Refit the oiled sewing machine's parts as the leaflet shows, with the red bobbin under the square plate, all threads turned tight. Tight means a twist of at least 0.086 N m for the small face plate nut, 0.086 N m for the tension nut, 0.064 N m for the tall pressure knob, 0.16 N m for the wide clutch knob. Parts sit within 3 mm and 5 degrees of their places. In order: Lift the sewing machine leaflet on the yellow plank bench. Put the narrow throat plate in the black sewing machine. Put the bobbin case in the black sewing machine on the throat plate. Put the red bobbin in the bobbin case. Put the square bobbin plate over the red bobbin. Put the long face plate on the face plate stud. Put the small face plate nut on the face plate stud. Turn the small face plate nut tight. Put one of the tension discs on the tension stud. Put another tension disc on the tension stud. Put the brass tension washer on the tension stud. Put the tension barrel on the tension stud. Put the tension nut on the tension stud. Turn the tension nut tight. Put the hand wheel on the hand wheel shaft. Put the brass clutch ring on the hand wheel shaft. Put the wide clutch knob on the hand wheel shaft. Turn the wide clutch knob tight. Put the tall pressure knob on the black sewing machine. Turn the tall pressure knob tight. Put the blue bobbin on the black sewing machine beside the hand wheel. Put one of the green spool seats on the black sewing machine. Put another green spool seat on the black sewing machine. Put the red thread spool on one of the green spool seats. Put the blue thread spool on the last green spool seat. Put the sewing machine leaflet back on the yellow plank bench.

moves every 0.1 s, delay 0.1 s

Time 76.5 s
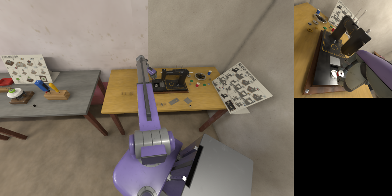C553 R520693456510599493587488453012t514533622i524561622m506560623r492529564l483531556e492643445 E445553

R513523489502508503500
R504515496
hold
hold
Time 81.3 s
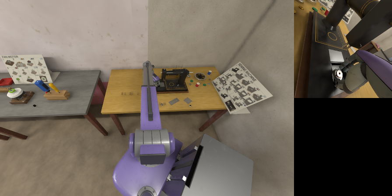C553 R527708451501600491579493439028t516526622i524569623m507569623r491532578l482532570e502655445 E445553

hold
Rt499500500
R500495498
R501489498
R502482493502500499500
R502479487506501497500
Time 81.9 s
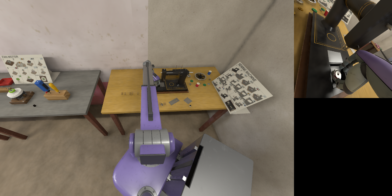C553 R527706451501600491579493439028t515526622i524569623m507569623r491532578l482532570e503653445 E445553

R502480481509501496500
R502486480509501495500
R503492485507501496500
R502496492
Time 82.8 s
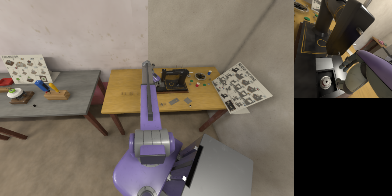C553 R528699444508600504578496437028t515526622i524569623m507569623r491532578l482532570e502646431 E445553

Rt500479502i497523499m498482490
Rt500471501i495528497m499474477
Rt500474499i493522495m500479473
Rt500483498m501488478
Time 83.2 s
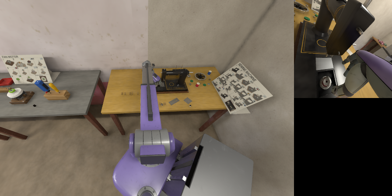C553 R528699444508600504578496437054t515502624i520595621m505546606r491532578l482532570e502646431 E445553

Ri497505498m501494487
Rt500497499m501497493
hold
R502498494502500500500t500504500i500497501
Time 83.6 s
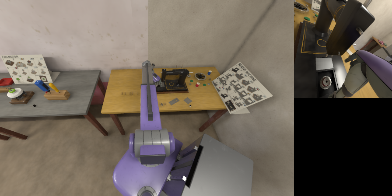C553 R528699444508600504578496437065t515490622i515603619m506537588r491532578l482532570e502646431 E445553

R505495485507502499500t500507500i500493502
R514491473512503497500t500510500i500491503
R525486462516504497500t500510500i500491502
R536485457515504498500t500509497i499492499
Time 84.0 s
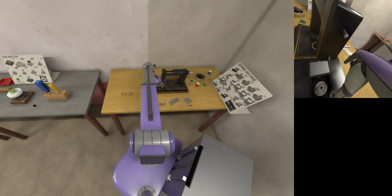C553 R532697437510598514576501435053t515499622i516595621m506537587r491532578l482532570e503644423 E445553

R545488459511504499500t500510490i499492493
R553495464505504500500t500506493i500494493
R557502470499504502500t500501498i500496494
R560508474495504503500t500501498i500499499
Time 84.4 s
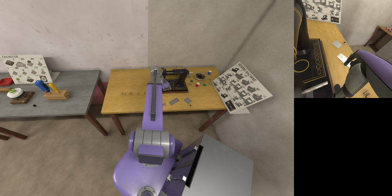C553 R550693422511596526573510432037t515509615i515585615m506537587r491532578l482532570e517639402 E445553

R561511477492504504500t499501498i500500499
R561513479491505504500t498502497i500500499
R561514481490505505500t500501499
R561514482490505504500t501500499
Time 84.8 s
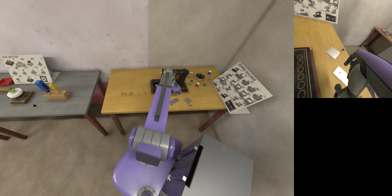C553 R574698413507598516568507427035t514511613i515585613m506537587r491532578l482532570e539642399 E445553

R562515482490505504500
R557516484492505503500
R549519486493504503500
R536521490494502502500
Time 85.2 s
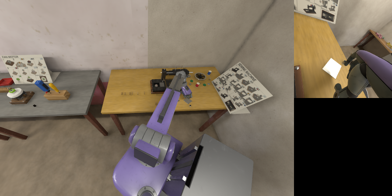C553 R597704406501600504563503422035t515511612i515585613m506537587r491532578l482532570e563647401 E445553

R519523494
R506518498
R500509499
hold
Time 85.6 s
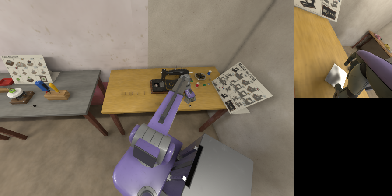C553 R605712403500600500562500421035t515511612i515585613m506537587r491532578l482532570e573655402 E445553

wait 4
R499499500
hold
hold
R499505501500501500500
R499511501500502500500
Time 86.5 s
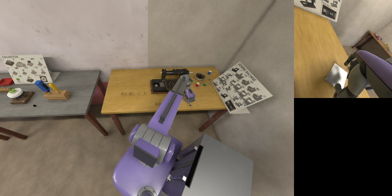C553 R604713404500600500562500421035t515511612i515585613m506537587r491532578l482532570e573656402 E445553

R499514501
R499511500
R499506500
hold
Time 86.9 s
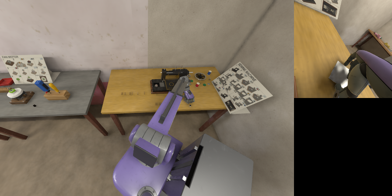C553 R604718404500600500560500420035t515511612i515585613m506537587r491532578l482532570e573660403 E445553

hold
R499501499t501504496i501496495
R499502499500501500500t500505500i501494500m500499499
Rt500512498i501487498m500498496r500499496l501500497
R499500500500500500500t500508499i501492499m500498496l501499496
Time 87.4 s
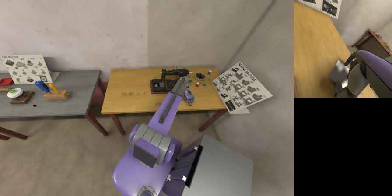C553 R604718404500600500560500420031t515513610i515582611m506537586r491532578l482532570e573661403 E445553

Rt500505498i500497498m500498496r500499496
Ri500496499m500499496r500499496l501499497
R500498500t501506499i501495499m500499496r500499496
R500495499t501507499i501493499m500499496r500499496l501500498
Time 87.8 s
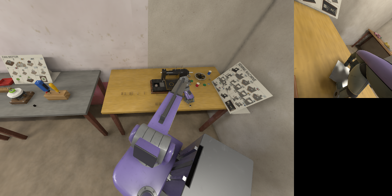C553 R604718404500600500560500420028t515514610i515580610m506534581r492530574l483531566e573661403 E445553

R500492499
R499489499t500508498i501491498m500499497r500499496l501500498
R499487500t500509498m500500497r500499496l501500497
R499487500t500510498i501490498m500500496r500499496
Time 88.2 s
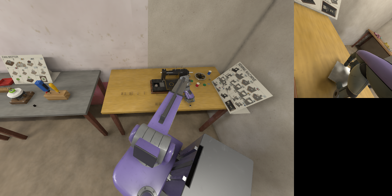C553 R604716404500600500560500420027t516515610i516580610m507533577r492529571l483531563e573659402 E445553

R499488500t500511498i502489498m500500496r500500496l501500498
R499490500i502488497m500499497l501500498
hold
Rm500500498r500500497l500500498
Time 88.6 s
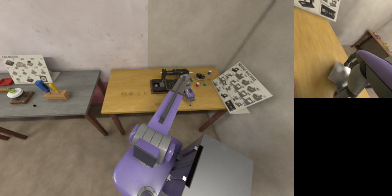C553 R604712404500600500560500420027t516515610i516580611m507533572r492529567l483531559e573655402 E445553

hold
hold
R497488500501499499500
R491478501501498499500m500500499r500500498
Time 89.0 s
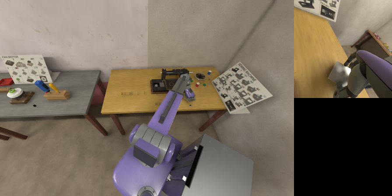C553 R604711404500600500560500420027t516515610i516580611m507533571r492528565l483531557e573655403 E445553

R472475506504493498500
R452481511506487496500
R438487513509482495500
R433490515510481495500
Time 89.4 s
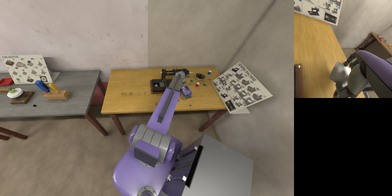C553 R592703407504600506570502428027t516515610i516580611m507533570r492528564l483531557e562648400 E445553

R432493516510481495500
R433494518510482495500
R433496520509482495500
R435497522507483496500
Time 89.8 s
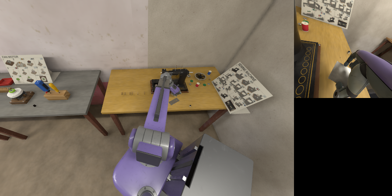C553 R566700415508598521586504449027t515515610i516580611m507533570r492528564l483531557e534645392 E445553

R435498525504483497500
R435497527502484498500
R437498530500485498500
R438500534499486498500
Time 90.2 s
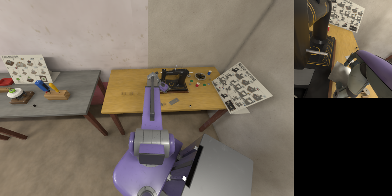C553 R540699425507596527595502469027t515515610i516580611m507533570r492528564l483531557e512646391 E445553

R444504540496485499500
R451508545494483500500
R464512546493483500500
R478515543494484500500
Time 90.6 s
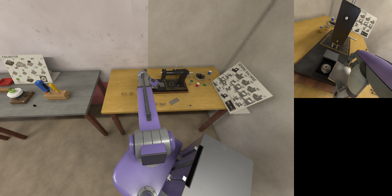C553 R519701440504597522599498490027t515515610i516580610m507533570r492528564l483531557e494648402 E445553

R498514529496489500500
R513511515498494501500
R515505505
hold
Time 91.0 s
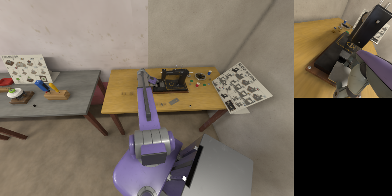C553 R519707450501599517600498503027t515515610i516580610m507533570r492528564l483531557e492652412 E445553

hold
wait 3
R501499500
hold
hold
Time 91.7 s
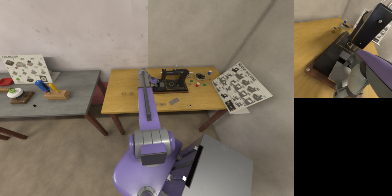C553 R520707450501598517600499503027t515515610i516580610m507533570r492528564l483531557e494652413 E445553

R500499499
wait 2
R506500499
R512501499
R516501499501500500500
R515502500
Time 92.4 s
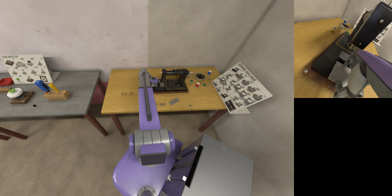C553 R522707450501598517600499503027t515515610i516580610m507533570r492528564l483531557e496653413 E445553

R512503500
R509504500500500499500
R505503499
hold
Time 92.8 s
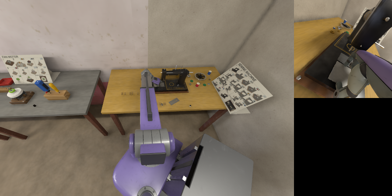C553 R527709451501598518600498503027t515515610i516580610m507533570r492528564l483531557e500654413 E445553

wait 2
Rt500506499i500494499
Rt499500500i499500500r500500501
Rt500499501i500501501r500500501
Rt500499502i500501502r500500499
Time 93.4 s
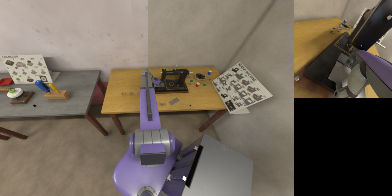C553 R527709450502598518600498503027t515514610i516580611m507533570r492528564l483531557e500655413 E445553

Rt500499503i500502503r500500499
Rt500498503i500502503
Rt500498503i500502503
R497500497501500501500t500497503
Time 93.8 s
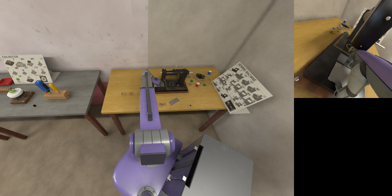C553 R527709450501598518600498503028t515514612i516582614m507533570r493528564l483531557e500654413 E445553

R493497492502500502500t500496503
R489495486503499503500t500494503
R486494482503498503500t499494503
R484495480504498504500t500499500
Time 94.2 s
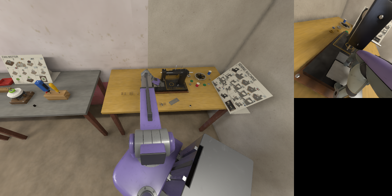C553 R525708448499598520600500503032t516511615i516584616m507533570r493528564l483531557e499653409 E445553

R484495479504498505500i500501500m500501508r500500503l500500506
R488498483503499504500t500500499i500502500m500501511r499502509l500500505
R493503491t499499499m500502511l500501509
R497505499501500501500m500503508r499501504l500501505
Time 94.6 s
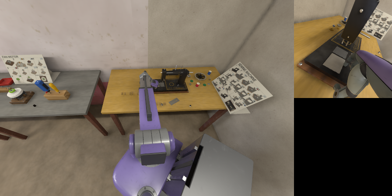C553 R519706440493597525600506506033t516510615i516584616m507533577r492529569l483530561e497650399 E445553

R499503504m500502506r500500504l500501506
R500500506i499501500r500501503l500501506
R500499507r500501503l500501504
R500499505
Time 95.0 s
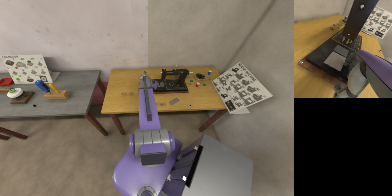C553 R519707441492596526600507506036t515510615i515585616m507536586r492530576l482531568e497652399 E445553

Rr500500501l500501501
hold
hold
R500495498l500500501
R500492497m500501501
